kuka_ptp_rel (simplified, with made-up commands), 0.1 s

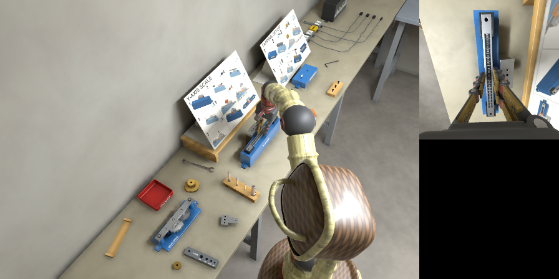R joints 54 32 11 80 6 54 37, 460 -548 113, 11 -1 -99, 99 -8 11, 19. Torso joints 168. Base. Camera -24 606 1472, 38 -55 -75, -86 -50 -7

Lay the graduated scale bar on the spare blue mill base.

PTP_REL {A1 -0.58, A2 0.99, A3 -0.49, A4 -1.19, A5 -1.74, A6 2.02, A7 1.59}
GRIP(9.3)
